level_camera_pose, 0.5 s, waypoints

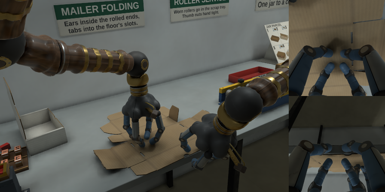R 139 468 634, -25 82 51, -89 -40 20, 43, tips 0 -31 179, 31 0 179, 0 31 179, -31 0 179. L -34 465 725, 3 100 -3, -36 -2 -93, 32, tips 0 26 176, 27 0 177, -3 -26 176, -27 -2 176. Base. Camera 1283, -3 38 93, 100 8 0
R535617409475582551411460520043t500500500i500500500m500500500r500500500 L492616431503600497464498407032t500500500i500500500m500500500r500500500 B500500500

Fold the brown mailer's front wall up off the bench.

R536617409474582551411460519043t500501500i499500500m500499500 L493618429504600496464497407039t500504502i502500501m503496502r496503502
